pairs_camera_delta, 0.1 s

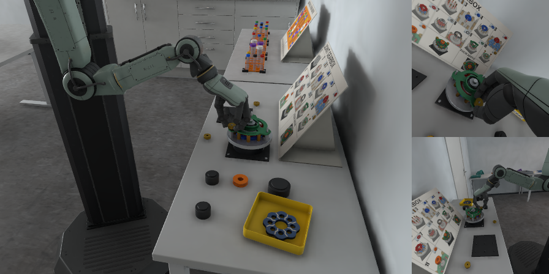R 80 -43 977, 1 84 55, 95 17 -28, 17, tips 18 39 148, 31 74 149, 8 75 150, -13 49 77. Base. Camera 603, -2 -84 -54

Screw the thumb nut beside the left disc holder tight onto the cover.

position x=+0 y=+0 z=-1 rotation rx=-0.3 ry=+13.3 rz=+8.4 grip=-17 thumb thumb_x=+5 thumb_y=+27 thumb_z=-10 index index_x=-3 index_y=-14 index_z=-5 middle middle_x=-1 middle_y=-15 middle_z=-7 ring ring_x=+0 ring_y=+0 ring_z=-3 | base forward=+0 left=+0 turn_left=+0.0
